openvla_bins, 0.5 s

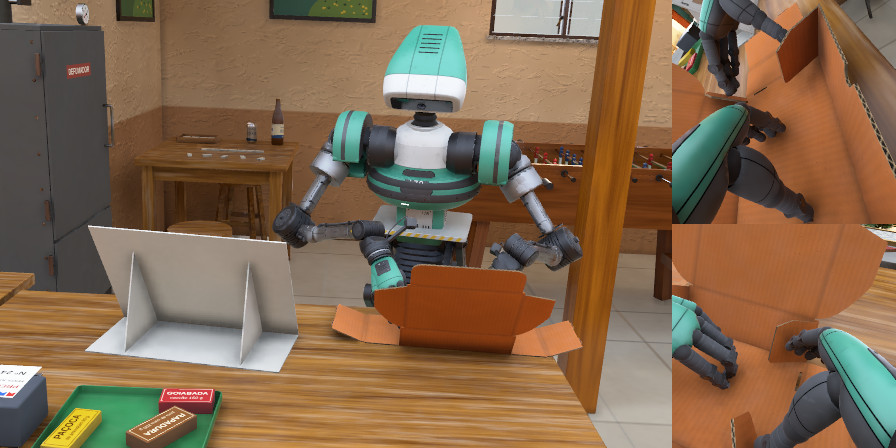R 174 202 1692, 47 87 16, -9 23 -97, 96, tips 14 -13 121, 20 107 123, 4 110 123, -13 111 119, -28 106 101. L 306 244 1704, -6 97 23, 99 2 17, 90, tips 15 6 125, 20 -99 126, 4 -99 125, -12 -101 121, -28 -99 105. Base. Camera 1461, 4 -96 -26

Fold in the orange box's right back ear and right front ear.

143 141 131 130 125 137 255 128 118 125 128 137 124 128 135 125 128 131 126 128 130 126 128 128 128 128 128 128 200 128 128 128 128 128 128 128 128 128 128 128 128 128 128 128 128 128 128
